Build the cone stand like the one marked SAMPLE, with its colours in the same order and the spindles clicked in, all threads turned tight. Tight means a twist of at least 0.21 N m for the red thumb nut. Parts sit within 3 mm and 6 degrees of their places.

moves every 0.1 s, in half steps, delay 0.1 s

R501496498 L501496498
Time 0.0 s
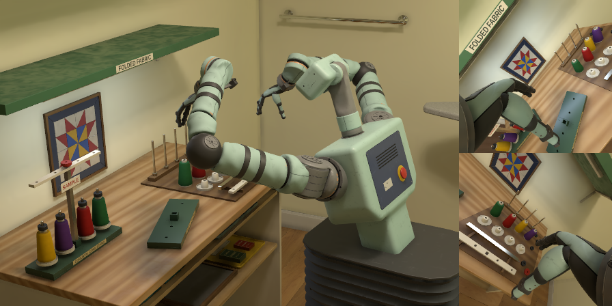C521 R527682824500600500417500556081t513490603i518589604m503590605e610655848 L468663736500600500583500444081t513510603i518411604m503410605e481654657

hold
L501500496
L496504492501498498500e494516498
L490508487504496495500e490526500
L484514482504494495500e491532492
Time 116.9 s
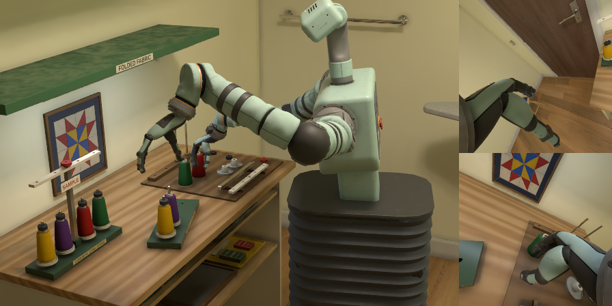C521 R467716797488596474430510571037t513514605i518564605m504564605e546688838 L459645613500600500582500557081t513510603i518411604m503410605e541628596

R532504608509536489500
R532504608510534490500
R532504608509534492500
R532504608508534491500
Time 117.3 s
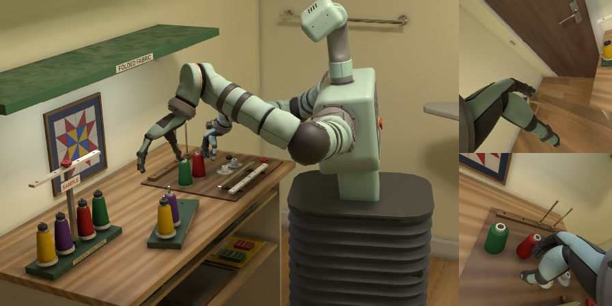C521 R473718821489598483451510587037t513514605i518564605m504564605e554684845 L459645614500600500582500557081t513510603i518411604m503410605e541628596

R530504606508534491500
R531504605509534492500
R531504605510534490500
R530504603510534490500
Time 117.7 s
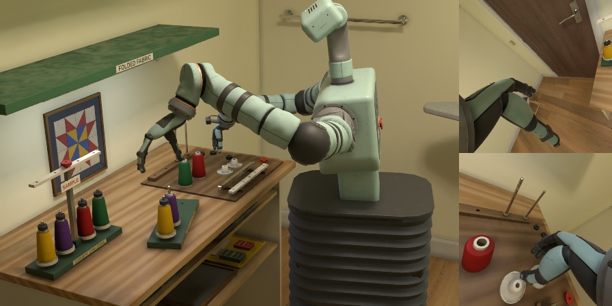C521 R480719845493599491476507597037t513514605i518564605m504564605e560679850 L459645614500600500582500557081t513510603i518411604m503410605e541628596

R528504602509534492500
R529506598509532492500
R524514578508526493500
R515526545504514495500
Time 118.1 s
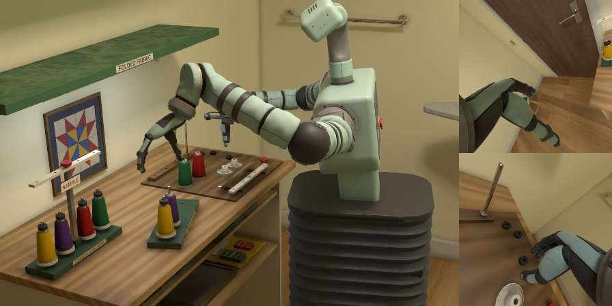C521 R486721867498600498502502600037t513514605i518564605m504564605e561676852 L459645614500600500582500557081t513510603i518411604m503410605e541628596

R506526518
R502512504
R501502498502500501500
hold
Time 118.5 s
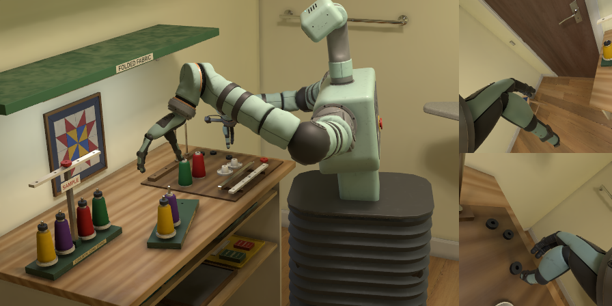C521 R488726874500600499508501600037t513514605i518564605m504564605e561677851 L459645614500600500582500557081t513510603i518411604m503410605e541628596

hold
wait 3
R501498498
R500498497
hold
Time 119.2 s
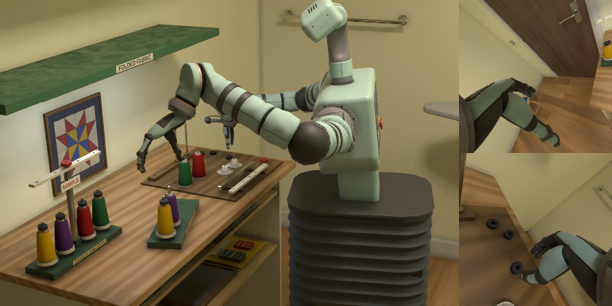C521 R488726873500600500508500600037t513514605i518564605m504564605e561677851 L459645614500600500582500557081t513510603i518411604m503410605e541628596

hold
hold
R503528500
R503558500t500502500i500497500m500497500
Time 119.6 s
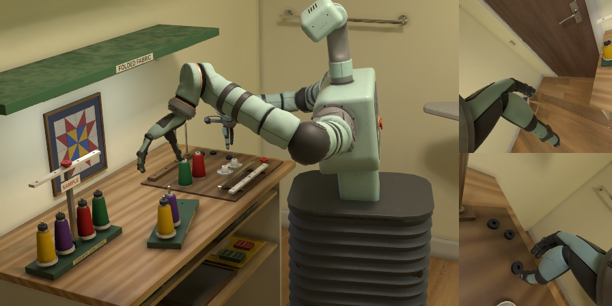C521 R487727873500600500508500600037t513514605i518564605m504564605e561677851 L459644614500600500582500557081t513510603i518411604m503410605e541628596

R500556500t500504500i500495500m500495500
R501540498t500504500i500495500m500495500
R503520500t500505500i500495500m500495500
R503504500t500504500i500495500m500495500
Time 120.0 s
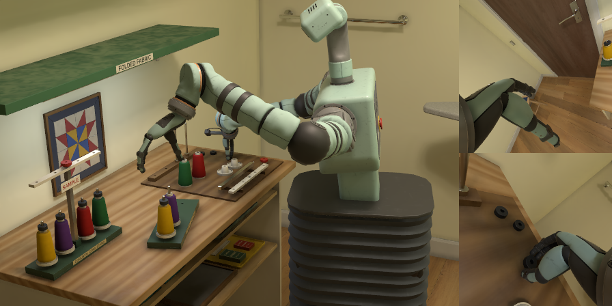C521 R487738873500600500508500600029t513518605i518559605m504559605e560682849 L459645614500600500582500557081t513510603i518411604m503410605e541628596

Rt500505500i500494500m500495500
Rt500505500i500494500m500495500
Rt500506500i500494500m500495500
Rt500501500i499498500m500497500
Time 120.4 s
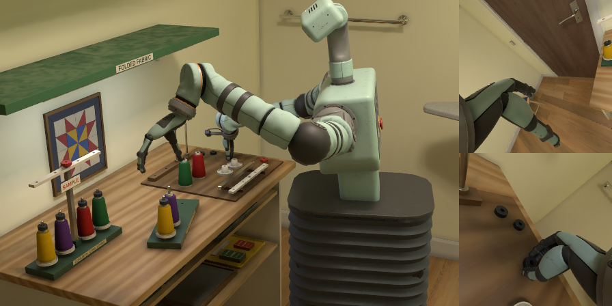C521 R487738873500600500508500600021t513520605i518554606m504553606e560682849 L459645613500600500582500557081t513510603i518411604m503410605e541628596

R501498498t500506498i499496498m500499499
R499478489500496500500t501511497i499493497m500498498
R494456472500490500500t501515496i500491497m500497498
R486458440500480500500t500510498i500494499e496490505
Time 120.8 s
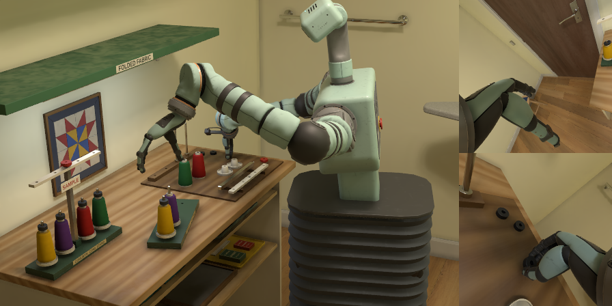C521 R487735871500600500506500600019t513521605i518553605m504553605e560682849 L459645614500600500582500557081t513510603i518411604m503410605e541628596

R479476411500472500500i500493498e491500498
R475486400500468500500t501511498
R475488398498464499500t501513497i499491497
R476488396498464499500
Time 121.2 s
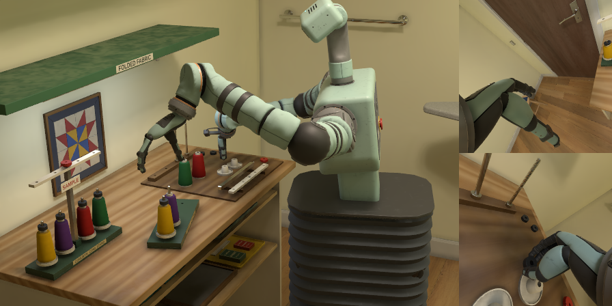C521 R482730852500600501484499599019t512521605i518553606m504553605e559682849 L459645614500600500582500557081t513510603i518411604m503410605e541629596

R475488398499466502500
R475488398499466502500
R475490398498466499500t502513496
R475490398498466499500
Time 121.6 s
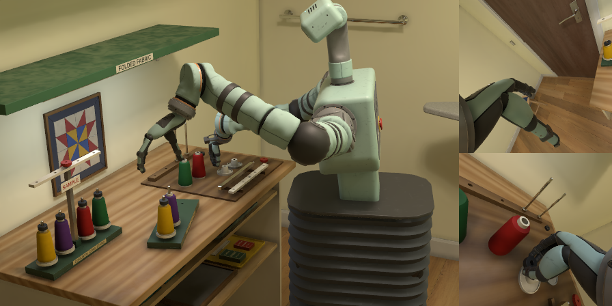C521 R476728829500600501459499591019t512522605i518553605m503553605e553686844 L459645614500600500582500557081t513510603i518411604m503410605e541629596

R475488398497464500500e460510470
R475488398499464502500e457506468
R476488399499466502500e455508464
R476488399499466502500e453508460
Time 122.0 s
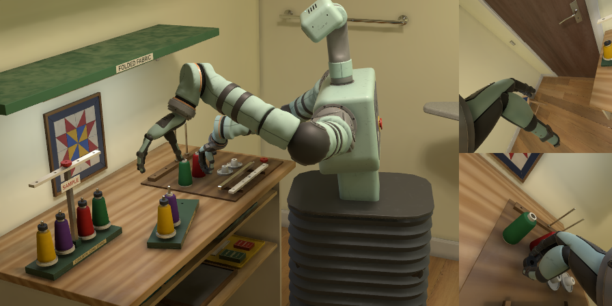C521 R470726807500600501436499577018t513522604i518553605m503553605e544689837 L459645614500600500582500557081t513510603i518411604m503410605e541628596

R475488398498464499500e453506457
R473484399498464499500e452500454
R475480400499466502500e452496454
R476476402499466502500e454492452
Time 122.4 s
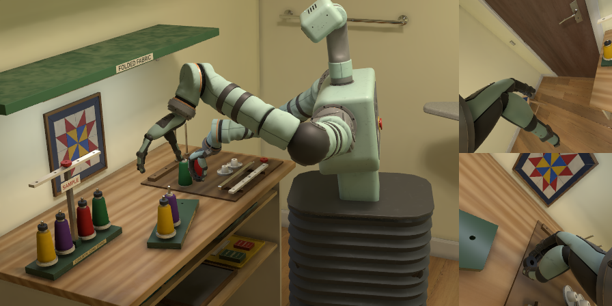C521 R464724784500600501418500557018t513522604i518553605m503553605e534690827 L459645613500600500582500557081t513510603i518411604m503410605e541629596

R476470402499464502500e454486452
R477464404497464500500
R478460406497464500500
R477456407499464502500
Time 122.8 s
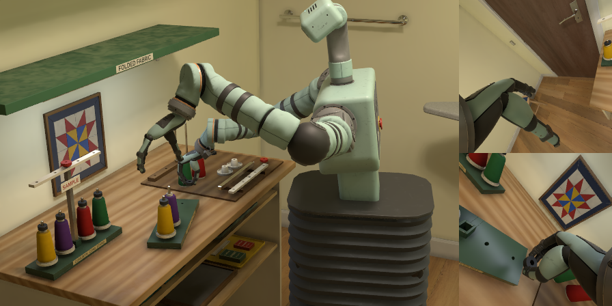C521 R458718762500600500406500533018t513522604i518553605m503553605e524687817 L459645613500600500582500557081t513510603i518411604m503410605e541628596

R477454407500464500500
R479452408500466500500
R479452408499466502500
R479452411497466500500
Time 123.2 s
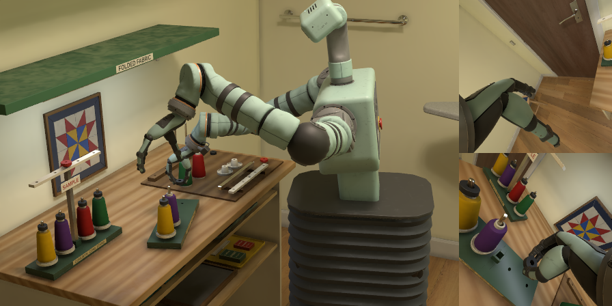C521 R453708741500600501400500507018t513522604i518553605m503553605e514681804 L459645613500600500582500557081t513510603i518411604m503410605e541628596

R481454415497466500500
R484464433499474502500
R489472453499482502500
R494480472499488502500
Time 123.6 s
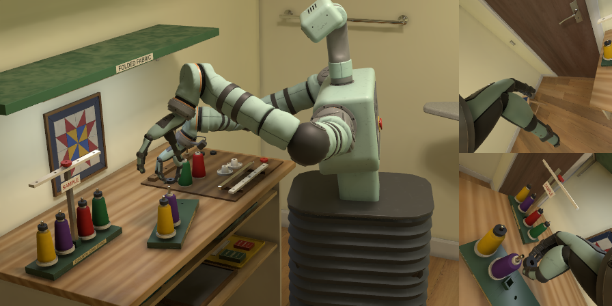C521 R448700724500600501401500485018t513522604i518553605m503553605e508674792 L459645613500600500582500557081t513510603i518411604m503410605e541628596

R498488486499492502500
R499492494
hold
hold
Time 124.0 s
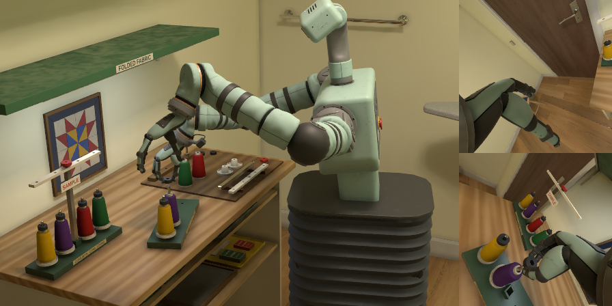C521 R447698720500600500402500480018t513522604i518553605m503553605e507672789 L459645614500600500582500557081t513510603i518411604m503410605e541628596

R503498503
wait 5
R505496504
hold
hold
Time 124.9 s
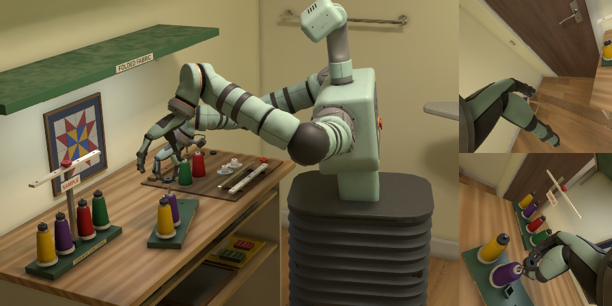C521 R448698721500600500402500480018t513522604i518553605m503553605e507672789 L459645613500600500582500557081t513510603i518411604m503410605e541628596

hold
R504506501
R507514501
R506512502
R502508504
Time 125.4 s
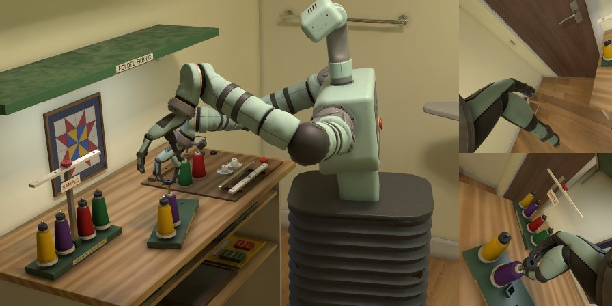C521 R448700721500600500402500480018t513522604i518553605m503553605e507673789 L459645613500600500582500557081t513510603i518411604m503410605e541628596

R499504504
R500504503
R502504501
R503504503
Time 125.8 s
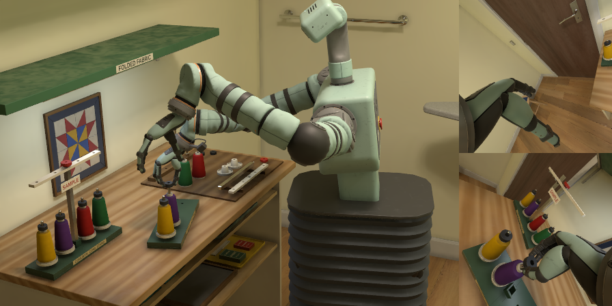C521 R448702721500600500402500480018t513522604i518553606m503553605e508674789 L459645613500600500582500557081t513510603i518411604m503410605e541628596

hold
hold
hold
R504512501
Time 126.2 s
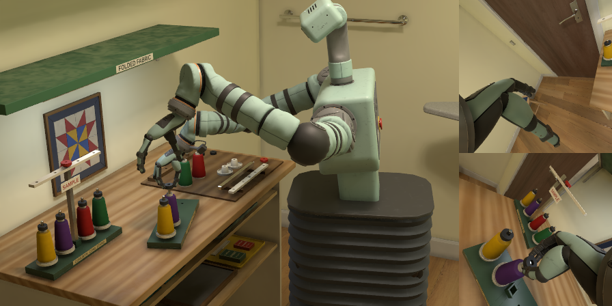C521 R448703721500600500402500480018t513522604i518553606m503553605e508674789 L459645613500600500582500557081t513510603i518411604m503410605e541628596

R504526501t501509498i500493498e503506500
R502520501t500503500i500497500m500499500
R503506503t500499500i500501500m500501500
R503500503t500499500
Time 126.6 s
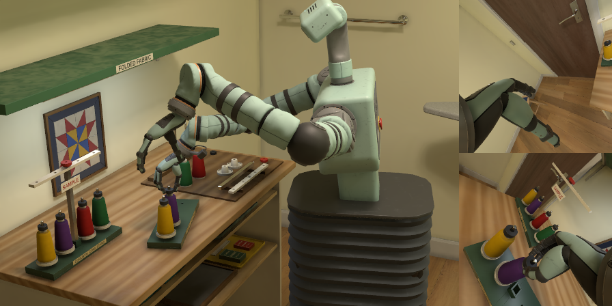C521 R448707721500600500402500480019t513521604i518554606m503553605e508675790 L459645613500600500582500557081t513510603i518411604m503410605e541628596

Rt500498500i500502500m500502500
Rt500498500i500502500m500503500
Rt500495500i500507500m500507500
Rt500495500i500508500m500508500
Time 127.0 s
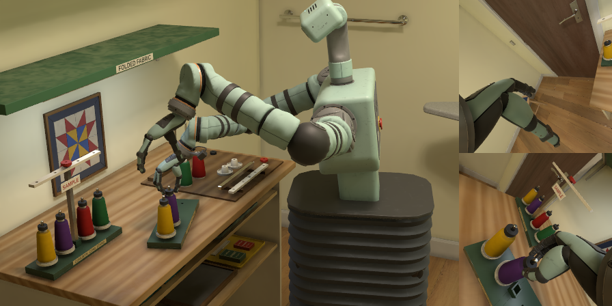C521 R448708721500600500402500480024t513519605i518556606m503555605e509676790 L459645613500600500582500557081t513510603i518411604m503410605e541628596

R502484501t500504500i500497499m500499500
R503454503t501520496i499485496m500491498
R503436518498502499500t500505500i500495500m500496500
R500448554500508500500t500502500i500500501m500498500
